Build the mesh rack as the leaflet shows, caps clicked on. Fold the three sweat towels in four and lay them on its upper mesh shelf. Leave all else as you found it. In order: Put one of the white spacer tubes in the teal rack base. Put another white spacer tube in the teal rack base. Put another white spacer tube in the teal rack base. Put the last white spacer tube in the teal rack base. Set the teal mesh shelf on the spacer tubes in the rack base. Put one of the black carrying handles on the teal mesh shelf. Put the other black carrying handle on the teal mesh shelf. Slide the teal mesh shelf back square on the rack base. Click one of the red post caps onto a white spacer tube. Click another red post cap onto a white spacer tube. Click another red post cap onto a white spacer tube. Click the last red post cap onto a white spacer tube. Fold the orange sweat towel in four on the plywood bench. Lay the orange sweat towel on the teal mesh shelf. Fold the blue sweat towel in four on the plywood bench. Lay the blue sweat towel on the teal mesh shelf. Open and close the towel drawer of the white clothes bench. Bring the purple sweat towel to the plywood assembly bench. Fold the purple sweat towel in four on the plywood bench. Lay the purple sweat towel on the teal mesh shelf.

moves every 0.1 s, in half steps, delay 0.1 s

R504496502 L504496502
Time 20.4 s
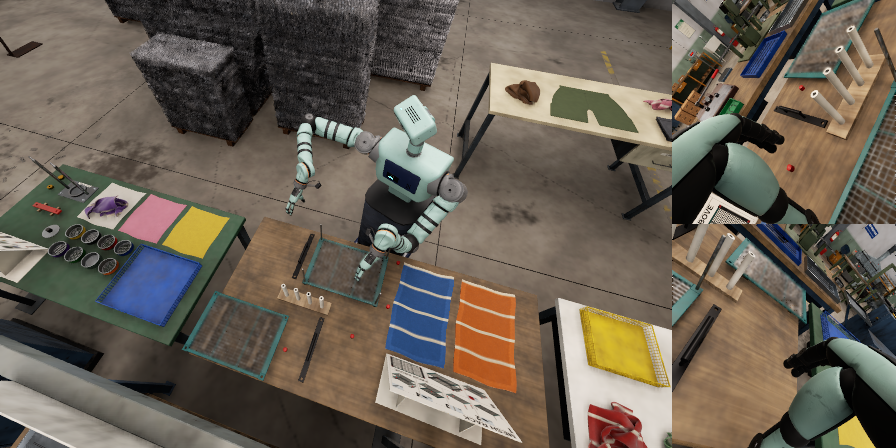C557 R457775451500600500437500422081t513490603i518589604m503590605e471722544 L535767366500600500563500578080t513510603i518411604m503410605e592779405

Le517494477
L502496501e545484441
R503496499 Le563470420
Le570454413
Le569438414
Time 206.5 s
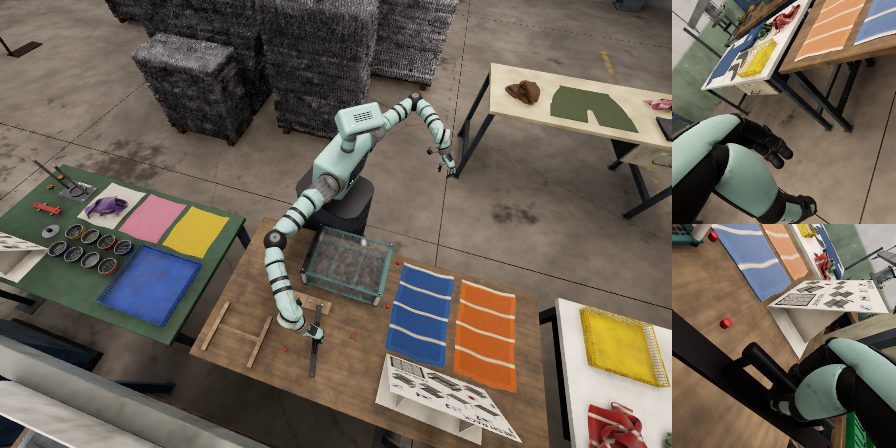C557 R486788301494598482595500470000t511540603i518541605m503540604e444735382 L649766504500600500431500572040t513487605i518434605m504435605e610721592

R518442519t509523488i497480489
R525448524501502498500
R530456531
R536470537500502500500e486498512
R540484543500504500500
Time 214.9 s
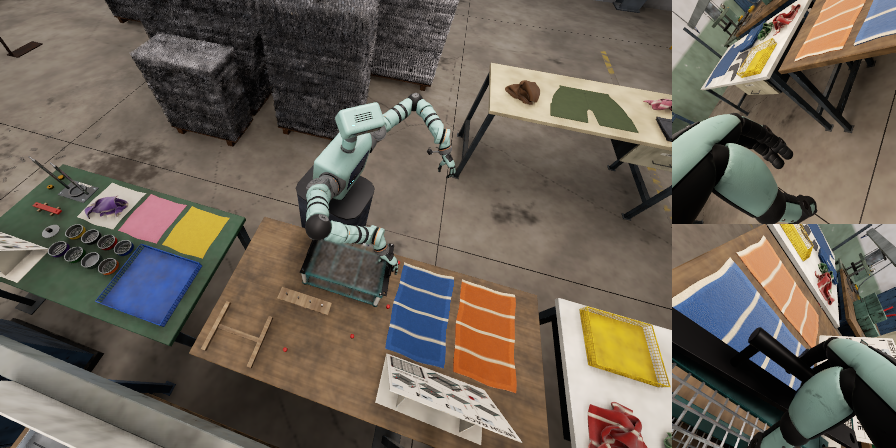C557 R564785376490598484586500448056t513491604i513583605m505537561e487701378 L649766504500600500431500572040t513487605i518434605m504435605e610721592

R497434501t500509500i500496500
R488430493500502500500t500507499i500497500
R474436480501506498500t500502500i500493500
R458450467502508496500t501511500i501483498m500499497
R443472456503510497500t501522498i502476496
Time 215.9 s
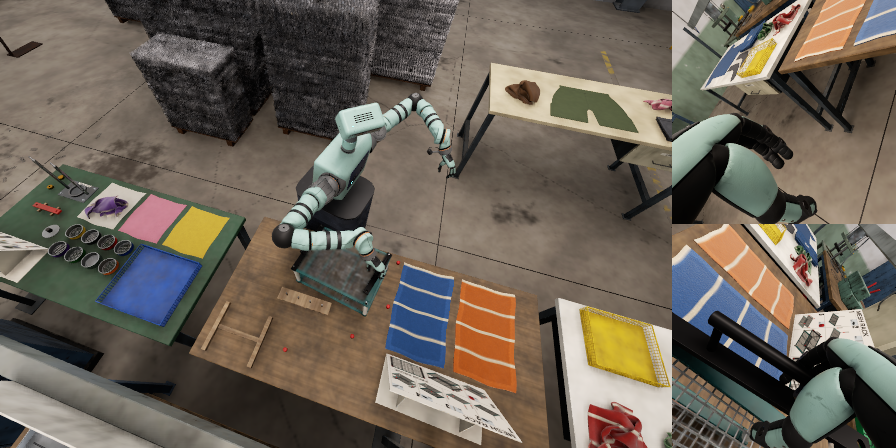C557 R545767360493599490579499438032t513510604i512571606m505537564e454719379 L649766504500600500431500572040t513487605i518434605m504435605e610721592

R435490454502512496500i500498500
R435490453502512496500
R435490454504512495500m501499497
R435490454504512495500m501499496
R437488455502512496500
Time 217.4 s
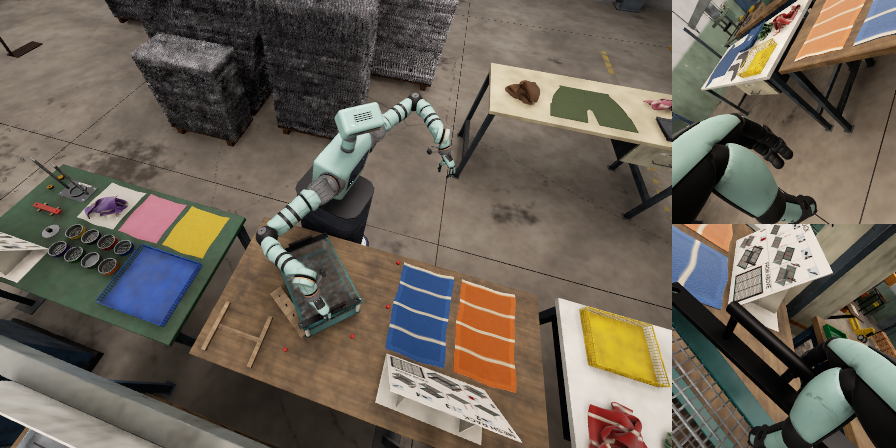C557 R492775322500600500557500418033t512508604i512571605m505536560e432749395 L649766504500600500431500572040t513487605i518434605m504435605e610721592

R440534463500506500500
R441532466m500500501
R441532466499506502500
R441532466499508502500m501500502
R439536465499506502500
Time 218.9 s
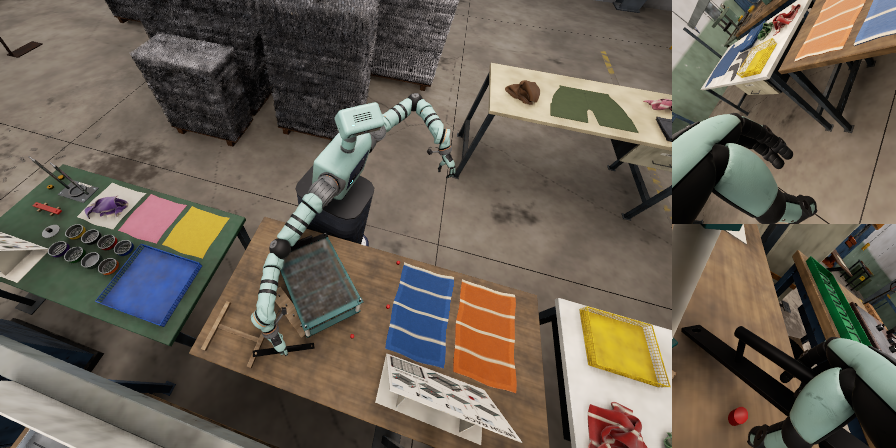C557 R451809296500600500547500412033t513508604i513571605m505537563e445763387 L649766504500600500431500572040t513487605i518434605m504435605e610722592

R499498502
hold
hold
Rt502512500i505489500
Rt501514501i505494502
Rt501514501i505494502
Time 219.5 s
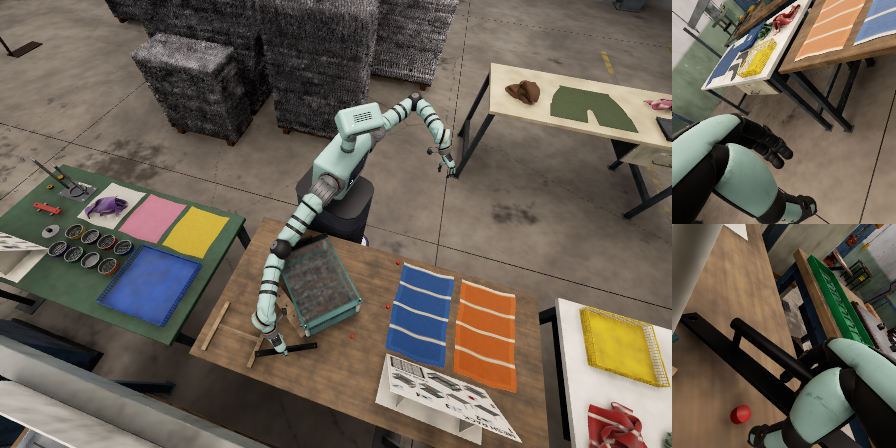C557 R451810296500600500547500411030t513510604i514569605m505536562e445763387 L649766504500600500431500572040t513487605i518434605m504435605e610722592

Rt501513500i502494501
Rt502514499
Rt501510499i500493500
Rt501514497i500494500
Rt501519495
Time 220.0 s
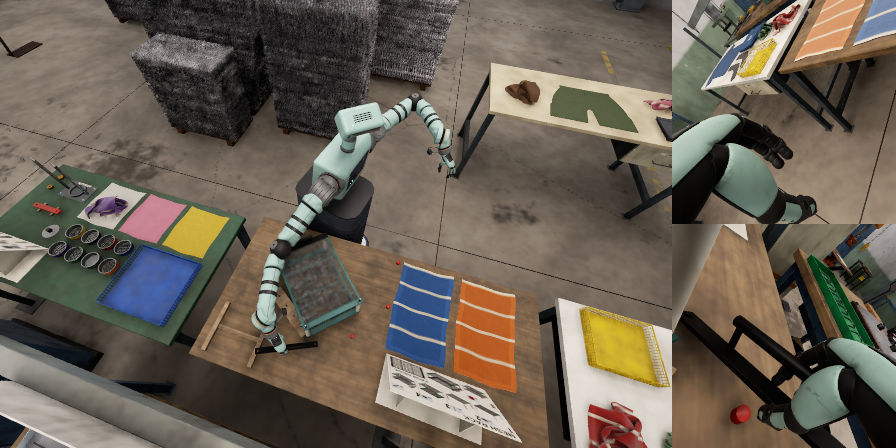C557 R451810296500600500547500411010t515527605i519562607m505536562e445763387 L649766504500600500431500572040t513487605i518434605m504435605e610722592

Rt501521493i499494500
Rt501521493i499493500
Rt501521493
Ri498489499
hold
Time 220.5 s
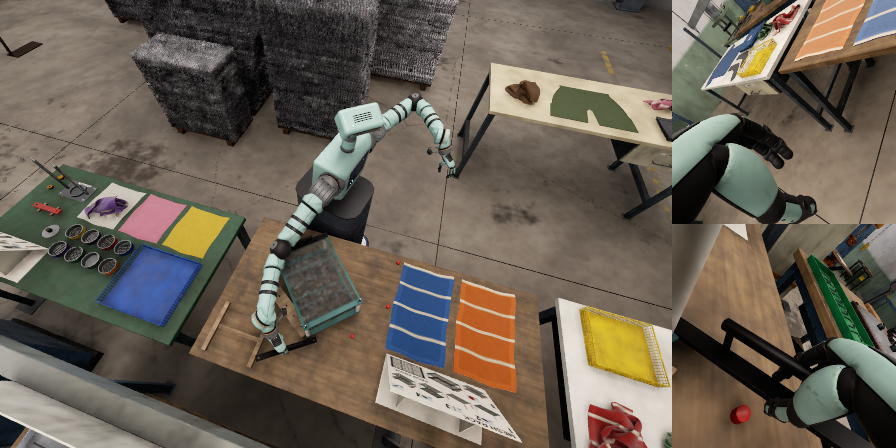C557 R451810296500600500547500411005t512534604i520567608m505536563e445763387 L649766504500600500431500572040t513487605i518434605m504435605e610722592

hold
R498496504
hold
hold
hold
R502492496
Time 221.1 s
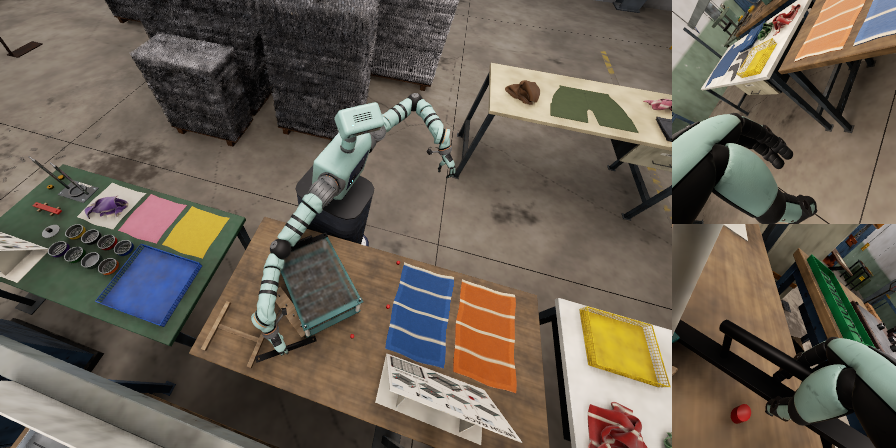C557 R451810296500600500547500411004t511535605i519567608m505537563e445763388 L649766504500600500431500572040t513487605i518434605m504435605e610722592

R506484492
R512476488
R518468484501500498500
R519460486
R518454488500500496500
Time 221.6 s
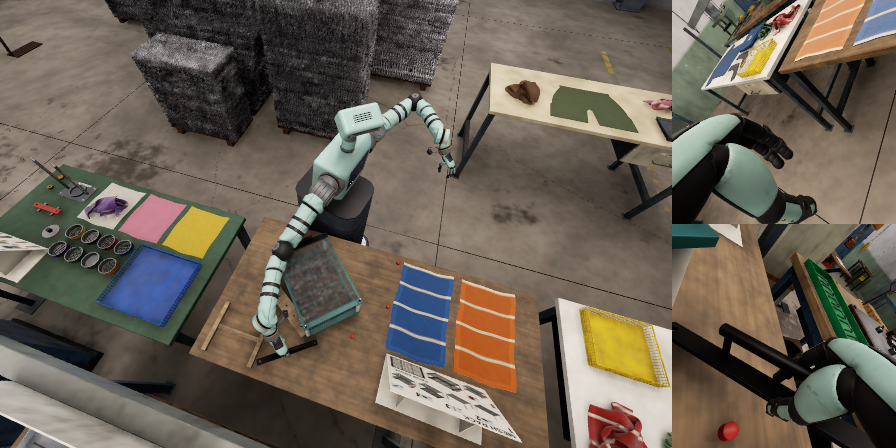C557 R454805292501600501547500411004t511535605i519567608m505537563e448760384 L649766504500600500431500572040t513487605i518434605m504435605e610722592

R513454495501500494500
R511452500503500493500
R512450503503498493500
R512450503503498493500
R511452505504500491500
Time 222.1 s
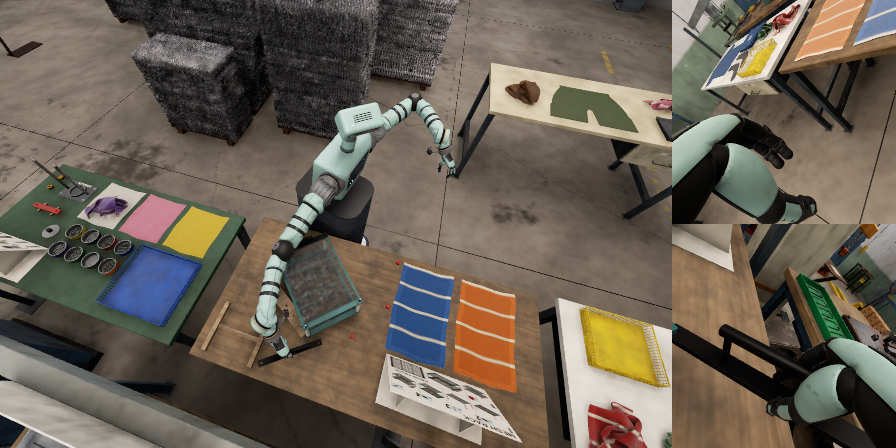C557 R458793291507600503547499412004t511535605i519567608m505537563e450755381 L649766504500600500431500572040t513487605i518434605m504435605e610722592

R512452507504500491500
R515454511504498491500
R519456512505498489500
R520460515506498487500
R523462518506498487500
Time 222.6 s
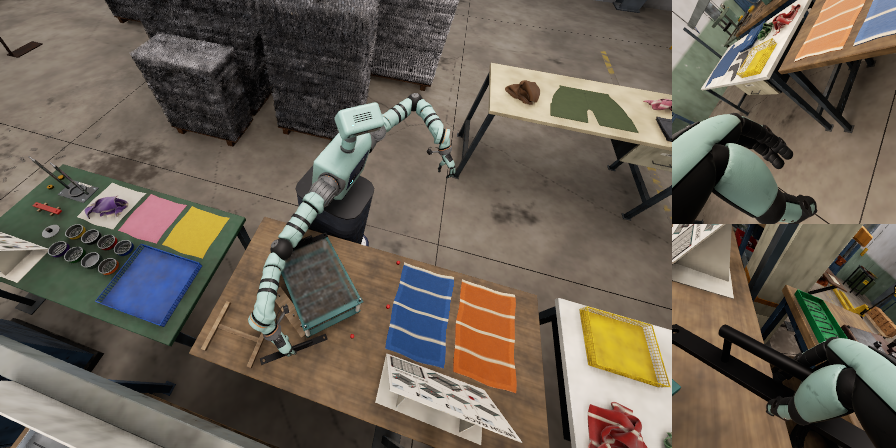C557 R463781293516598507548499412004t511536605i519567608m505537563e449750380 L649766504500600500431500572040t513487605i518434605m504435605e610722592

R525464522506498487500
R524470521506500487500
R513480514503500493500
hold
R501496503
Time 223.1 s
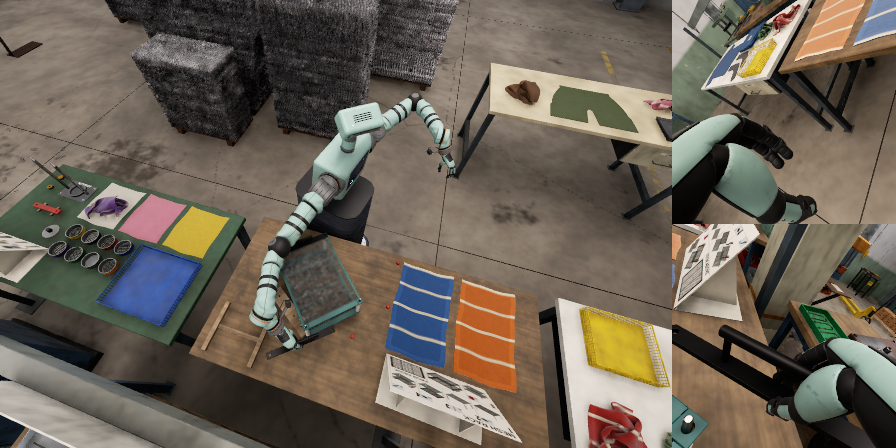C557 R469774297525596511549498413004t511536605i519567608m505537563e447749382 L649766504500600500431500572040t513487605i518434605m504435605e610722592

hold
hold
hold
R502494510501500498500
R511492516502500496500
R518488523502498494500
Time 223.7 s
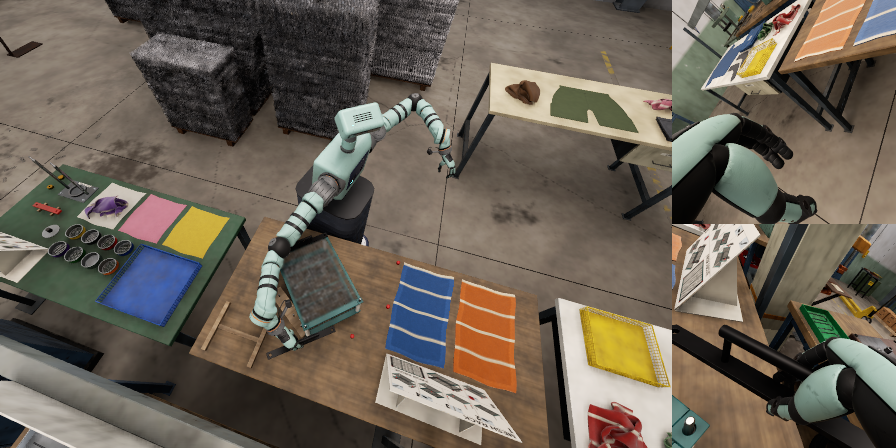C557 R469774297525596512548498413004t511536604i519567608m505537563e446750382 L649766504500600500431500572040t513487605i518434605m504435605e610722592

R524486530503498493500
R527486533503498493500
R529486534503498493500
R529488534504498491500
R529488534504496491500
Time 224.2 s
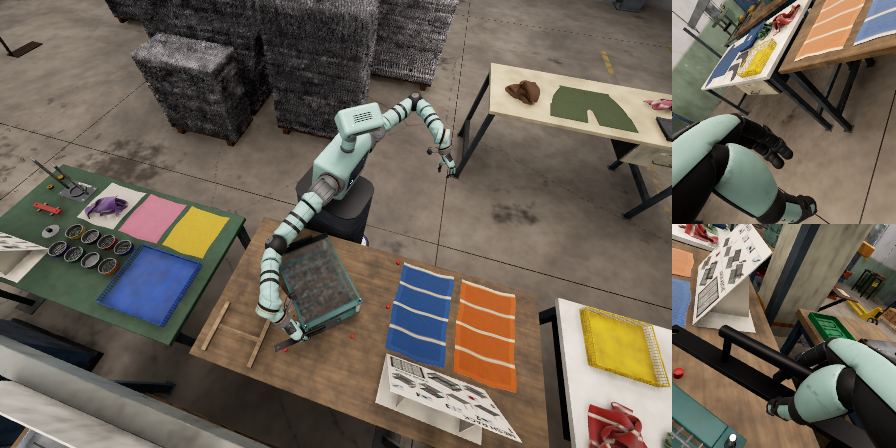C557 R477772305530594515550498413003t511536604i519566608m505537563e442753386 L649766504500600500431500572040t513487605i518434605m504435605e610722592

R529490534503496493500
R531494535503498493500
R530500537
R530502537502498494500
R529506534502498494500
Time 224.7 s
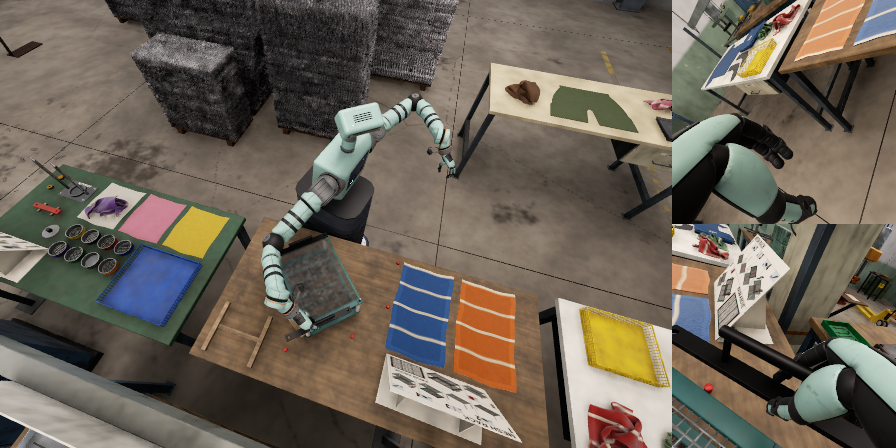C557 R485771314536592518551497414003t511536604i519566608m505537563e438757391 L649766504500600500431500572040t513487605i518434605m504435605e610722592

R530508532502498494500
R529510534
R527508533502500496500
R522508529502500496500
R518506523502498496500
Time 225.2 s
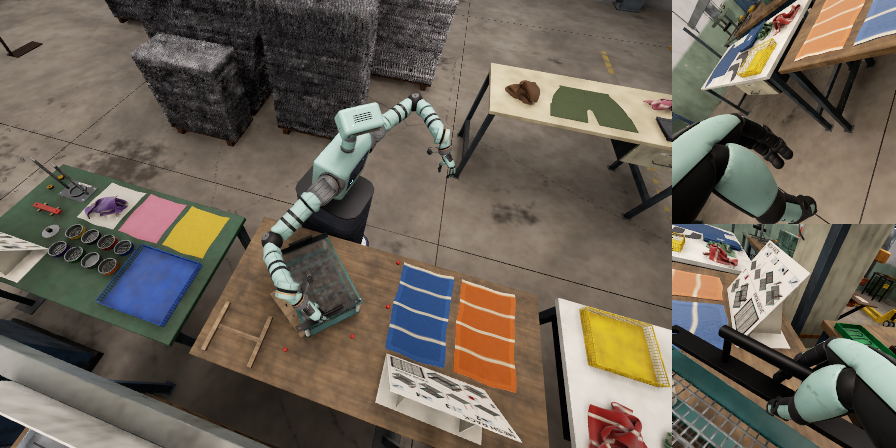C557 R494774323539590520552496414003t511536604i519566608m505537563e435762396 L649766504500600500431500572040t513487605i518434605m504435605e610722592

R514502517
R509498510
R502498505
hold
R498496504
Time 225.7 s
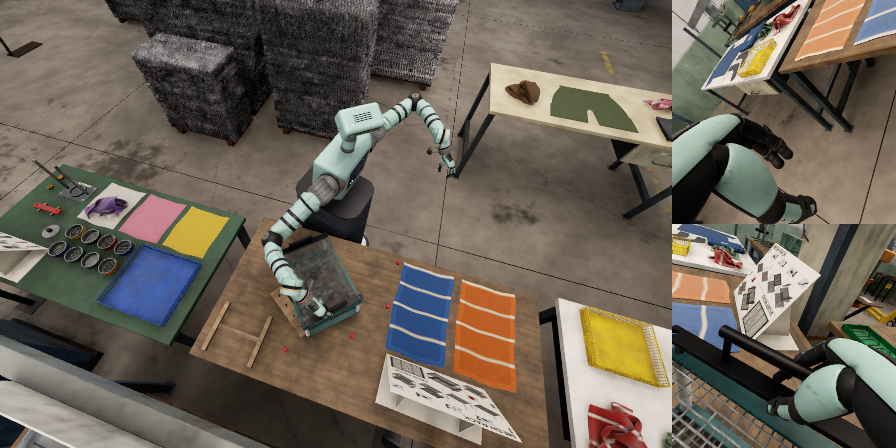C557 R498776326540589521552496415003t511536604i519566608m505537563e435763397 L649766504500600500431500572040t513487605i518434605m504435605e610722592

hold
R499496502
Re486474503
Re472444503
Re472434503
Re477432503
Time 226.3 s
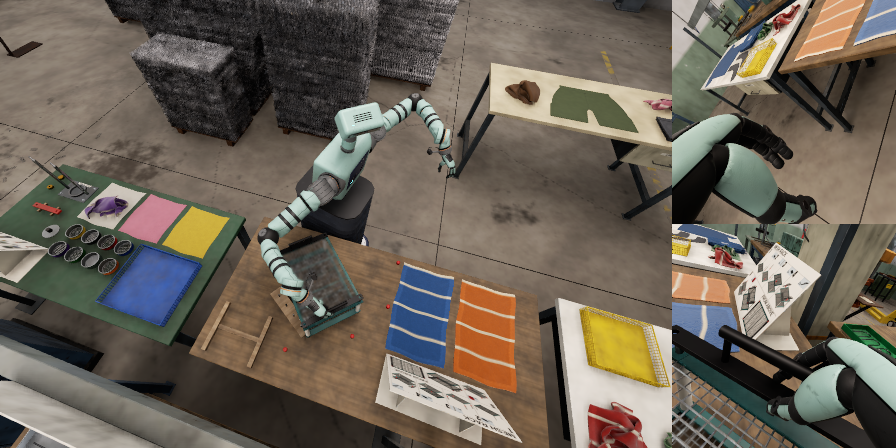C557 R498776326540589521552496415003t511536604i519566608m505537563e432757398 L649766504500600500431500572040t513487605i518434605m504435605e610722592

Re481432503
Re489454500
hold
hold
hold
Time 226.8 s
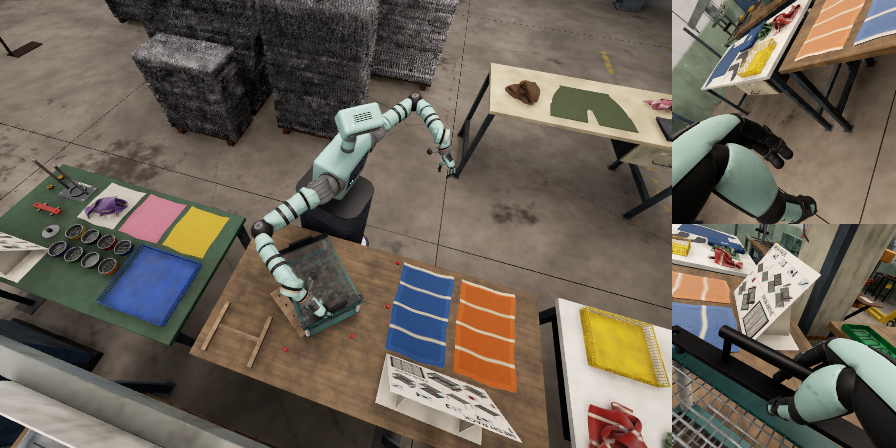C557 R498776326540589521552496415003t511536604i519566608m505537563e428744398 L649766504500600500431500572040t513487605i518434605m504435605e610722592

R499500502501500498500
R499504502
R500506500501502498500
R502508501502502496500
R502506501
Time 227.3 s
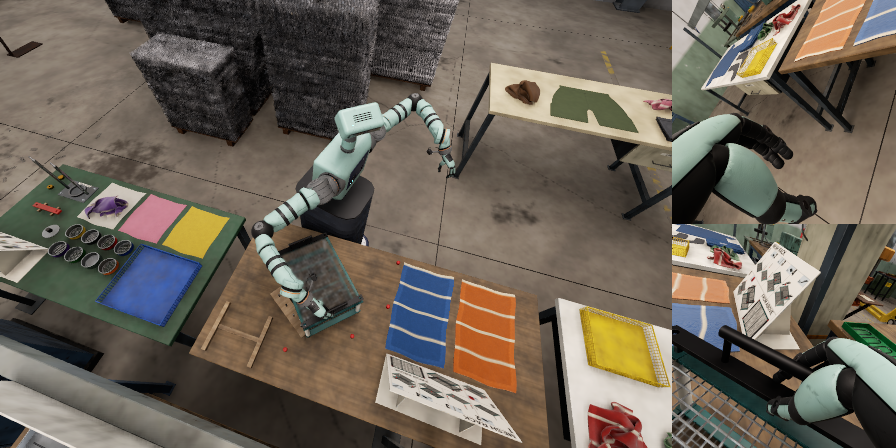C557 R498778326542588521551496414003t511536604i519566608m505537563e428745398 L649766504500600500431500572040t513487605i518434605m504435605e610722592

R499502502501500498500
R499500502
hold
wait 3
R499500502
R499502502
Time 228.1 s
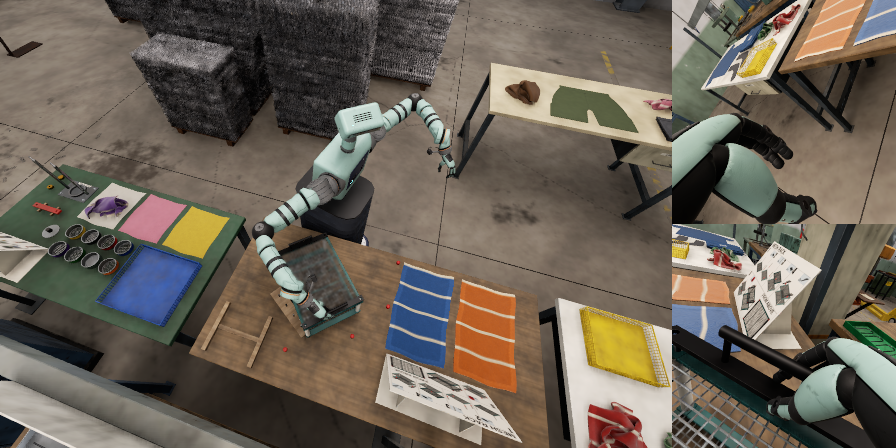C557 R498779326543588522551496414003t511536604i519566608m505537563e428746398 L649766504500600500431500572040t513487605i518434605m504435605e610722592

R498504504
R498506504
R499508502
R499508502
R499506502
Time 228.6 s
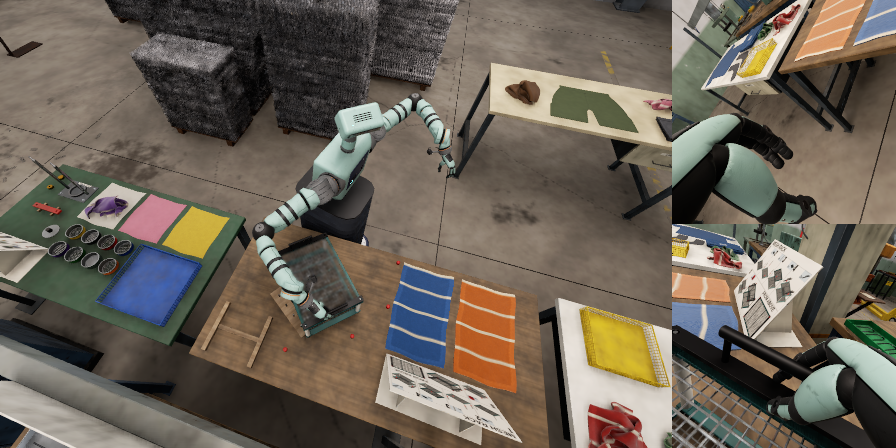C557 R498781326543588522551496414003t511536604i519566608m505537563e428747398 L649766504500600500431500572040t513487605i518434605m504435605e610722592

R497504501
R497502501
R499500502
R499500502
hold
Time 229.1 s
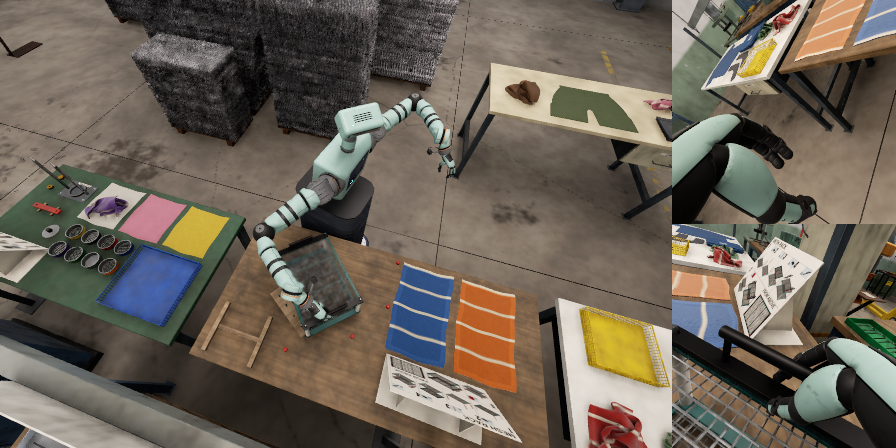C557 R498783326543588522551496414003t511536604i519566608m505537563e429748398 L649766504500600500431500572040t513487605i518434605m504435605e610722592

hold
hold
Rt499488501i500508500m500501507
Rt498484501i500512499m500503508
Rt498480502i500514498m499503508
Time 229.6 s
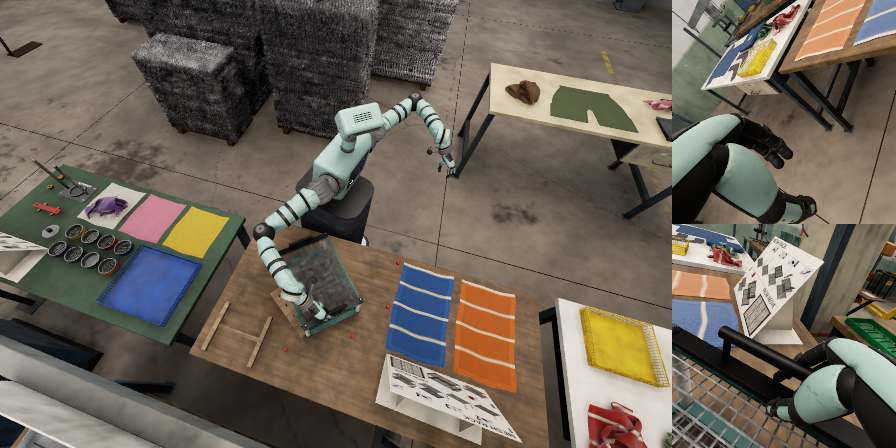C557 R498784326543588522551496414008t510532605i519570608m505537566e429749398 L649766504500600500431500572040t513487605i518434605m504435605e610722592

Rt497479500i500510498m499502507
Rt497480499i500503499m499499504
Ri500499500m500495501
Ri500497501m500494499
Rt499498499m501494499
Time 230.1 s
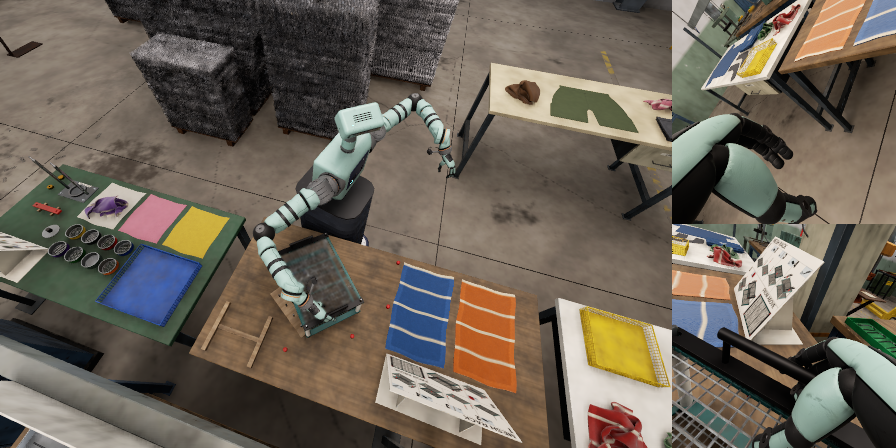C557 R498784326543588522551496414041t506505605i519580607m504536574e429749398 L649766504500600500431500572040t513487605i518434605m504435605e610722592

Rm502494499
Rm502495500
Rm502498503
Rm500503507
Rm498506509
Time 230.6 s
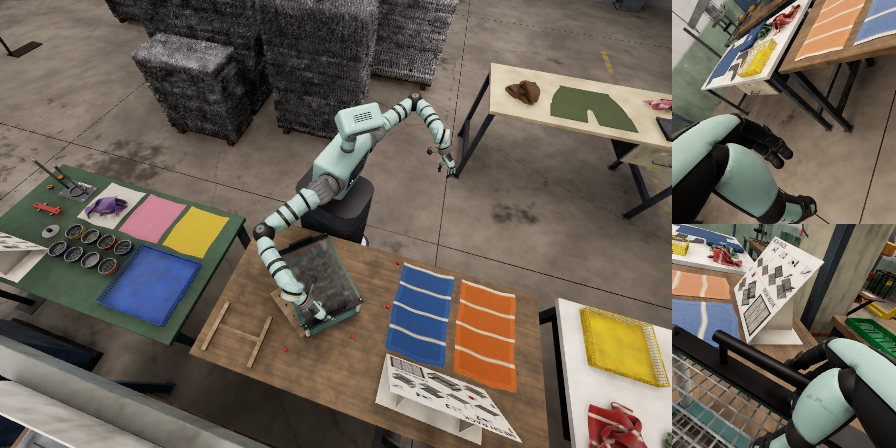C557 R498784326543588522551496414037t506504604i519578607m507529575e429749398 L649766504500600500431500572040t513487605i518434605m504435605e610722592

Rm498506508
Rt498491499i499510497m498503506
Rt498489499m499499503
Rt498490499i499509497m500498502
Rt499492498i500506498m500498502
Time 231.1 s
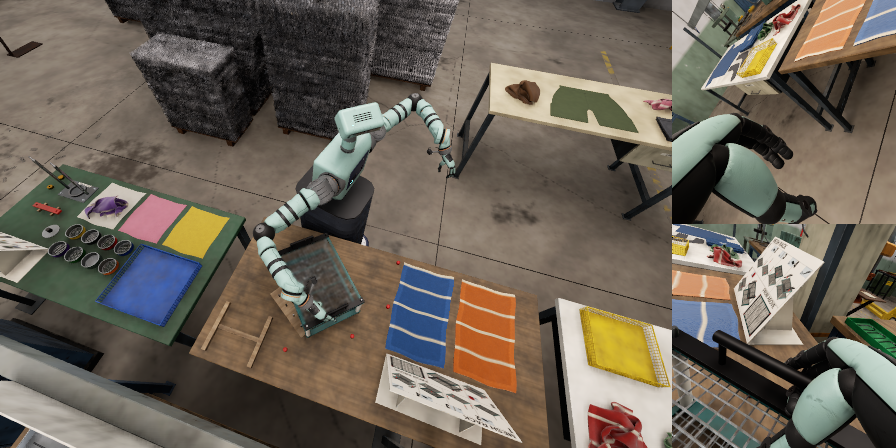C557 R498784326543588522551496414051t504495604i518584606m504534586e429749398 L649766504500600500431500572040t513487605i518434605m504435605e610722592

Rm500499503
Rm500500504
Rm500501504
Rm500501504
Rm500501503
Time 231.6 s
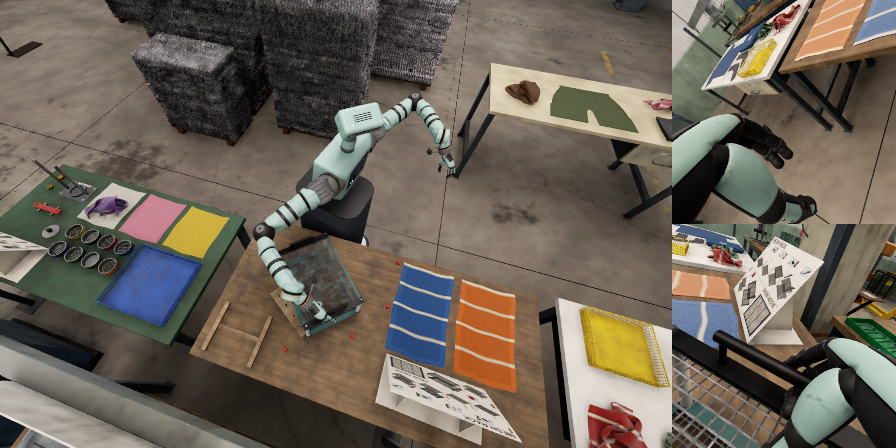C557 R498784326543588522551496414058t503489602i518587605m504534591e429749398 L649766504500600500431500572040t513487605i518434605m504435605e610722592

Rm500501502
hold
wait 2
R503496499
R504496495
R505496493
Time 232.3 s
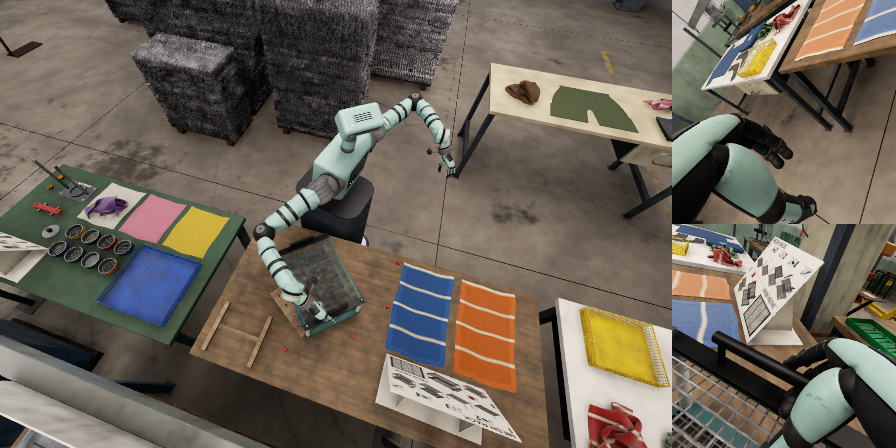C557 R499784325543588522551496414059t503489602i518587605m504535594e429749398 L649766504500600500431500572040t513487605i518434605m504435605e610722592

R506494492
R504494491
R503496493
R505496493
R505496493
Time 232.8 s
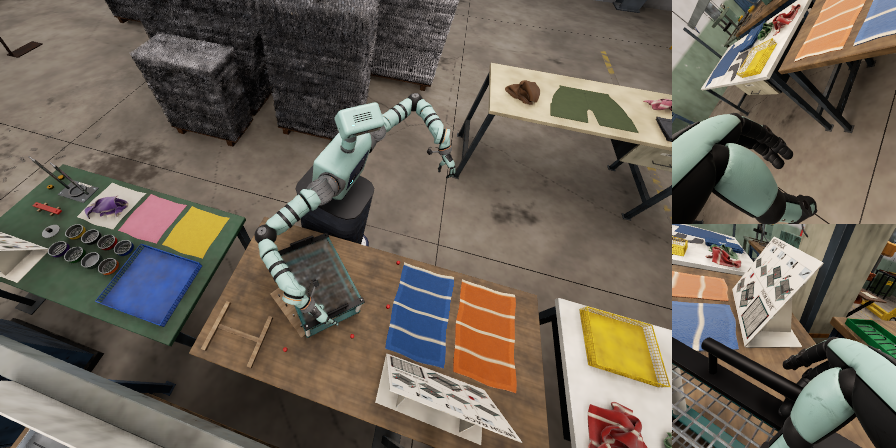C557 R500783323543588522551496414060t503489602i518588605m504535594e431748396 L649766504500600500431500572040t513487605i518434605m504435605e610722592

R505496493
R505496493
R506494492
R503492493
R502492494
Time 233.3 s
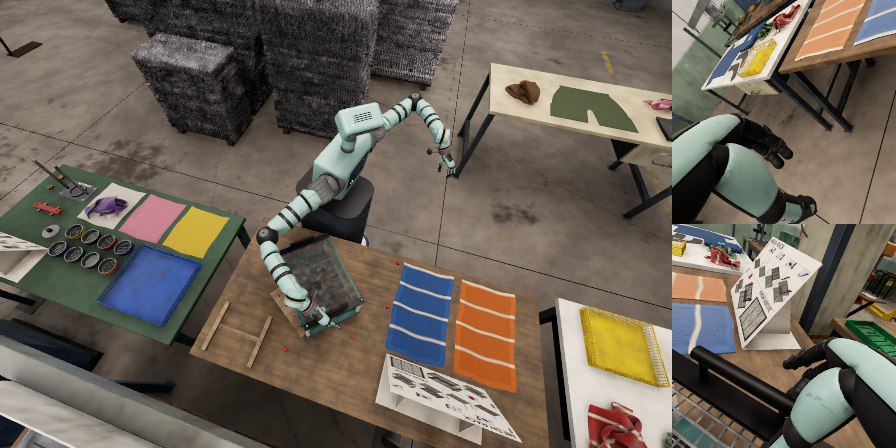C557 R502783320543588522551496414060t503489602i518588605m504535594e433748393 L649766504500600500431500572040t513487605i518434605m504435605e610722592

R504490495
R504490495
R502488496
R500486500
R498486504
